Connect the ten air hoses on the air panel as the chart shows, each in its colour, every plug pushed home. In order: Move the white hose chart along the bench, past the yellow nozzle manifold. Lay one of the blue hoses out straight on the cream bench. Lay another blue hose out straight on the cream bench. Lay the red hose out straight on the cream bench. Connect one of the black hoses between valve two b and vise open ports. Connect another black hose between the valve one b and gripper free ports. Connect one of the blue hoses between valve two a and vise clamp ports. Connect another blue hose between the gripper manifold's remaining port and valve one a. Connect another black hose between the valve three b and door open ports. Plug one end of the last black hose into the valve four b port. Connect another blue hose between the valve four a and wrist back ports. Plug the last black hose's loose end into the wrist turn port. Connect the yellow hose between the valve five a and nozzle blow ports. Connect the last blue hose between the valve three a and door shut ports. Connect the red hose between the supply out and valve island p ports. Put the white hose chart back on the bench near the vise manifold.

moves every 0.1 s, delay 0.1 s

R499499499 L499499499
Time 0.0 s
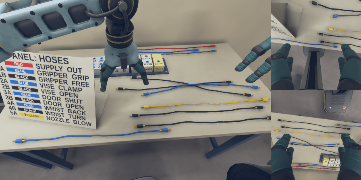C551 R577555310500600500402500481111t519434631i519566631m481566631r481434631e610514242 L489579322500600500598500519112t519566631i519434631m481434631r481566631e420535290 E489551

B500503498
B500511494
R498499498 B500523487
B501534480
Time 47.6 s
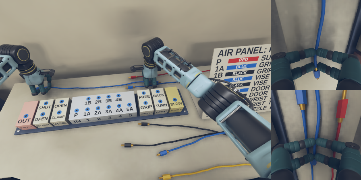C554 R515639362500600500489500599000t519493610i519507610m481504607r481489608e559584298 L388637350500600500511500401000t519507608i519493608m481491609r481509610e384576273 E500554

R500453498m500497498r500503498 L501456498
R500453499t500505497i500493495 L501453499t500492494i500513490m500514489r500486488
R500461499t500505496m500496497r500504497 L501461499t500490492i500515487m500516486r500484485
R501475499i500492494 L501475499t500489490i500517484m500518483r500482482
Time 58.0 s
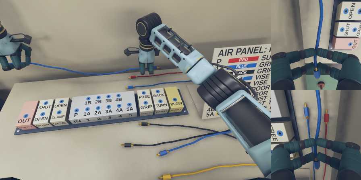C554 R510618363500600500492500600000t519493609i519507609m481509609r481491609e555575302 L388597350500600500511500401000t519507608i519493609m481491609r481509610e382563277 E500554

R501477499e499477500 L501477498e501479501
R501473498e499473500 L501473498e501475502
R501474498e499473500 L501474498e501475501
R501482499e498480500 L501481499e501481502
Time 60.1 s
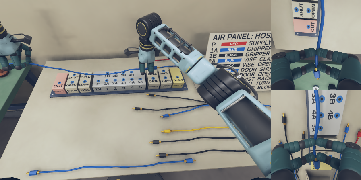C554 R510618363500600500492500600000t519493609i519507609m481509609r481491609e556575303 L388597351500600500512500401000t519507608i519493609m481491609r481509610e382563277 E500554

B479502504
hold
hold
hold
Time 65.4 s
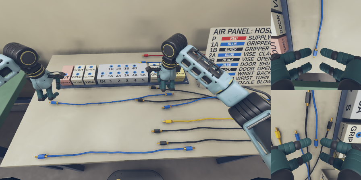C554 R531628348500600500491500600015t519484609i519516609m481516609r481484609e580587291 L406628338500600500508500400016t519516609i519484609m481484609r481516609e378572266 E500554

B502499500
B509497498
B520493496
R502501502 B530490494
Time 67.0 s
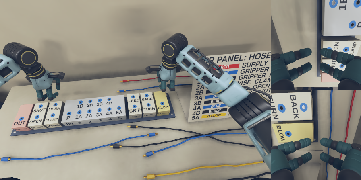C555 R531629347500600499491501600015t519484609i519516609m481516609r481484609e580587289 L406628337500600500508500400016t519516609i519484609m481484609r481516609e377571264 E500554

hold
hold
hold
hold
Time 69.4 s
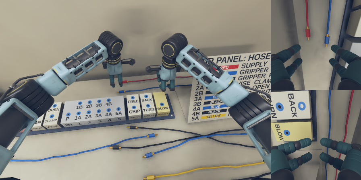C554 R531628348500600500491500600015t519484609i519516609m481516609r481484609e580587291 L476632361498600510511510401066t519541626i519459626m481459626r481541626e424581299 E500554

L506513494
hold
hold
hold
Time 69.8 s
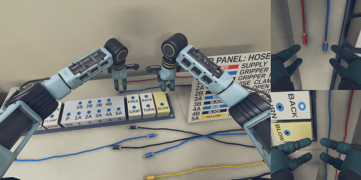C554 R531628348500600500491500600015t519484609i519516609m481516609r481484609e580587291 L479636360498599512511512401066t519541626i519459626m481459626r481541626e426584299 E500554

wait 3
L498500499
hold
hold
L499499498
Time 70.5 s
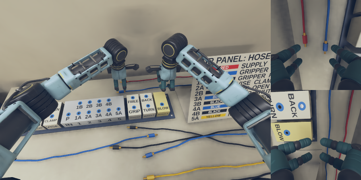C554 R531628348500600500491500600015t519484609i519516609m481516609r481484609e580587291 L479636360498599512511512401066t519541626i519459626m481459626r481541626e426584298 E500554

hold
hold
hold
L500507500500499500500
L500515501500498499500
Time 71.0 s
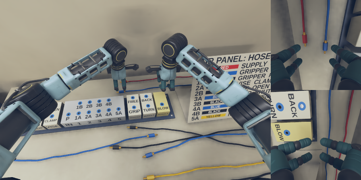C554 R531628348500600500491500600015t519484609i519516609m481516609r481484609e580587291 L478636360498599512511512401066t519541626i519459626m481459626r481541626e426584298 E500554

L500521500
L499522500
L499518499501499500500
L500514500
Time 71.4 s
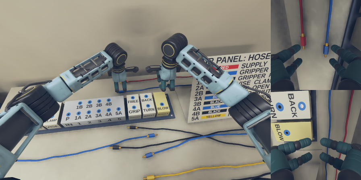C554 R531628348500600500491500600015t519484609i519516609m481516609r481484609e580587291 L478642360499599511513512401066t519541626i519459626m481459626r481541626e427586297 E500554

L499508505
L498504511500500500500
L497501517
L497499517
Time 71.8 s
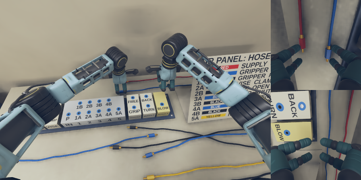C554 R531628348500600500491500600015t519484609i519516609m481516609r481484609e580587291 L478646362499599512513512402066t519541626i519459626m481459626r481541626e429586297 E500554

L498495513
L499492507
L499492502
hold
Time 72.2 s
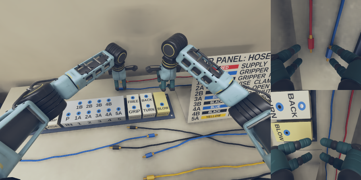C554 R531628348500600500491500600015t519484609i519516609m481516609r481484609e580587291 L478645367499599511513511402066t519541626i519459626m481459626r481541626e432584299 E500554

hold
hold
hold
L500493498t500489489i500514486m500514486r500486486
L500487498t500486486
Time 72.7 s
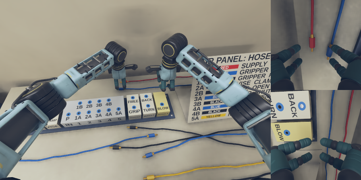C554 R531628348500600500491500600015t519484609i519516609m481516609r481484609e580587291 L478644367499599512513512402066t519541626i519459626m481459626r481541626e432584299 E500554

L503487497499500500500t500488487i500512487m500512487r500488487
L506493495t500492492i500508492m500508492r500492492
L509498494498500500500t500492497i500508496m500508496r500492496
L509501493497500500500t500490499i500509498m500509498r500491498
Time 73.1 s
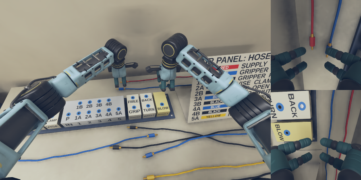C554 R531628348500600500491500600015t519484609i519516609m481516609r481484609e580587291 L478641366499599511513511402036t519526611i519474612m481474611r481526611e432583300 E500554

L509502493497500499500t500494499i500506499
L508502493497500499500t500494499i500506499m500506499r500494499
L509502493497500499500t500498498i500503498m500503498r500497498
L509502494497501500500t500494497i500509495m500508495r500492495
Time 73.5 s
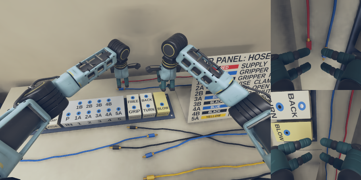C554 R531628348500600500491500600015t519484609i519516609m481516609r481484609e580587291 L481641364499600508513508401019t519517609i519482609m481482609r481518609e434583300 E500554

L509502494497501500500t500498499i500503498m500503498r500497498
L509502494497500500500t500496498i500507496m500507496r500493496
L509501493497500499500t500502502i500498503m500498503r500502503
L509501493
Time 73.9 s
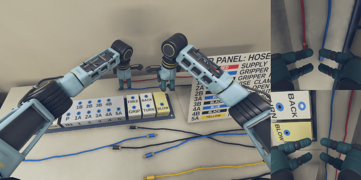C554 R531628348500600500491500600015t519484609i519516609m481516609r481484609e580587291 L484642363499600505513505401008t519512607i519488606m481488606r481512606e437583300 E500554

L509501493497500499500
L509502493
L506501495498500500500
hold
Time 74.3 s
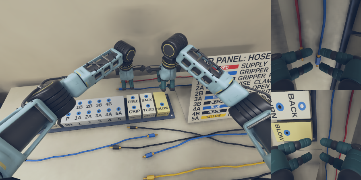C554 R531628348500600500491500600015t519484609i519516609m481516609r481484609e580587291 L487643361500600501513501401012t519515609i519486609m481486609r481514609e440583300 E500554

hold
hold
hold
L500508496500505500500t500502500i500498500m500498500r500502500
L501517493499510500500
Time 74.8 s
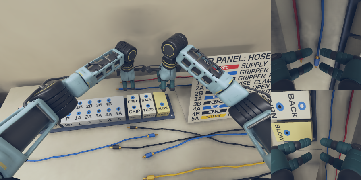C554 R531628348500600500491500600015t519484609i519516609m481516609r481484609e580587291 L488643360500600500513500401013t519515609i519486609m481486609r481514609e441583300 E500554

L501523493499510500500t500501500
L500523495
L499519497
L499515498
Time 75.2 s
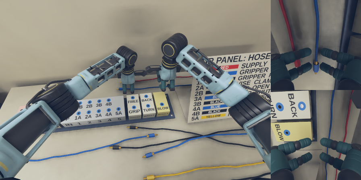C554 R531628348500600500491500600015t519484609i519516609m481516609r481484609e580587291 L489649359500600499504499400016t519516609i519484609m481484609r481516609e442584299 E500554

hold
hold
hold
hold
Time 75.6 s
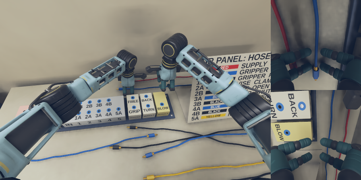C554 R531628348500600500491500600015t519484609i519516609m481516609r481484609e580587291 L489653359500600500503500400016t519516609i519484609m481484609r481516609e443585298 E500554

Lt500495500i500505500m500505500r500495500
hold
Lt500495500r500495500
Lt500495500i500504500m500505500r500495500
Lt500495501i500504501r500495501
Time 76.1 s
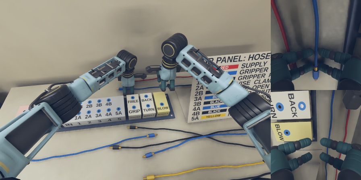C554 R531628348500600500491500600015t519484609i519516609m481516609r481484609e580587291 L489653359500600500503500400007t519511609i519488608m481488609r481512609e443585298 E500554

Lt500495501i500504501m500499501r500501501
L499501499t500495500i500505500m500499500r500501500
Lt500496497i500506496m500506496r500494496
Lt500490491i500515487m500517487r500483487
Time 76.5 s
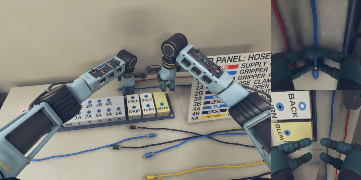C554 R531628348500600500491500600015t519484609i519516609m481516609r481484609e580587291 L489653359500600500503500400001t519507610i519490610m481488610r481511610e443585299 E500554

Lt500485485i500522477m500523478r500477478
Lt500484483i500523474m500523475r500477475
Lt500485485i500522476m500523476
Lr500478476
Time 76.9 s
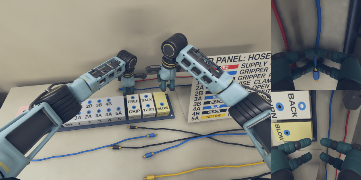C554 R531628348500600500491500600015t519484609i519516609m481516609r481484609e580587291 L489653359500600499503499400000t519506608i519492608m481491608r481508608e443585298 E500554

Li500521477
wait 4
L499498499e499495502
L499493499e496494502
L499489499e496494503
